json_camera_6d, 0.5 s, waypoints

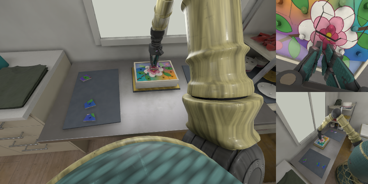R 118 -218 882, 0 64 77, -99 12 -10, 11. Base. Head -32 50. Camera 1430, 0 -64 -77
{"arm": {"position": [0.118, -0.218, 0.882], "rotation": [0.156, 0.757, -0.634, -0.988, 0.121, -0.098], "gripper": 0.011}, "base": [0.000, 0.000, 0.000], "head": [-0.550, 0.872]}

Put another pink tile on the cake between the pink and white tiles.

{"arm": {"position": [0.120, -0.211, 0.890], "rotation": [0.156, 0.757, -0.634, -0.988, 0.122, -0.098], "gripper": 0.009}, "base": [0.000, 0.000, 0.000], "head": [-0.549, 0.871]}
